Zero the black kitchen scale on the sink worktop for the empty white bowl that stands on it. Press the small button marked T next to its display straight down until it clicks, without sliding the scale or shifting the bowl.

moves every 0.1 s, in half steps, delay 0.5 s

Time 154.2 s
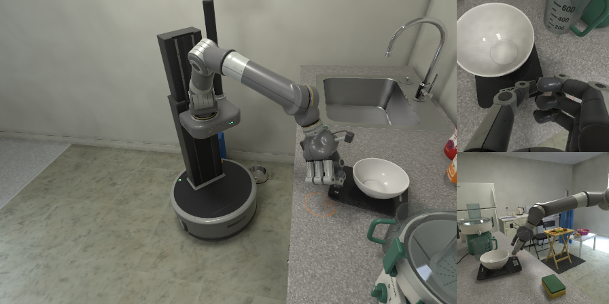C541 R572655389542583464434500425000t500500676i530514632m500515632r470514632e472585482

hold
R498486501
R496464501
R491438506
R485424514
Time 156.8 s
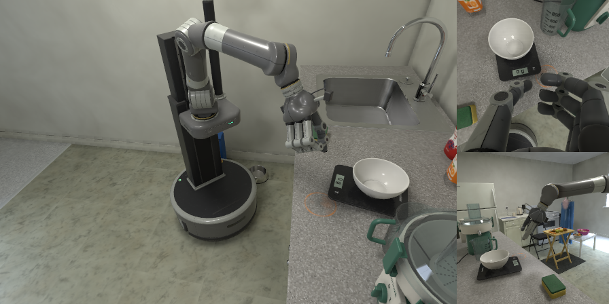C541 R558629402542583463434500425027t500478683i530528660m500528660r470528660e460571498

hold
hold
hold
hold
hold
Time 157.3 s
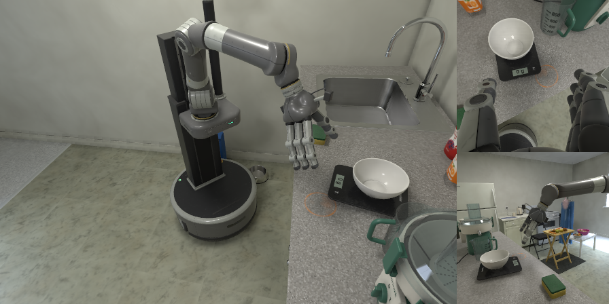C541 R558629402542583463434500425152t500411678i530590678m500589678r470590678e460571498

hold
hold
hold
hold
hold
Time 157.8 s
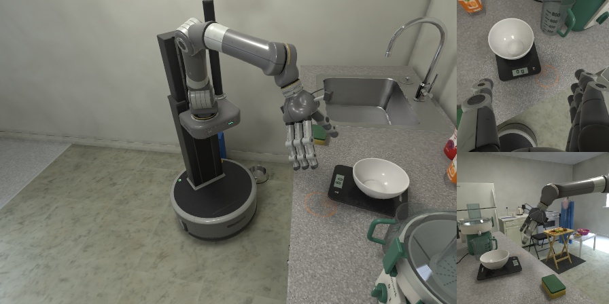C541 R558629402542583463434500425152t500407676i530590678m500590678r470590678e460571498

hold
hold
hold
hold
hold
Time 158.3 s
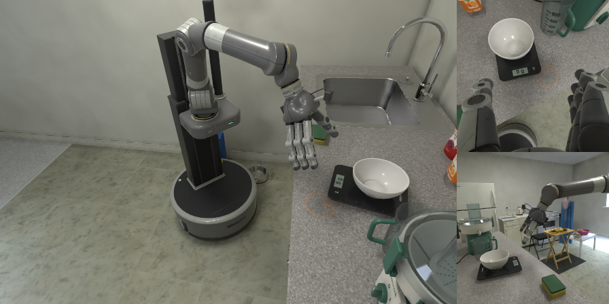C541 R558629402542583463434500425152t500407676i530590678m500590678r470590678e460571498

done
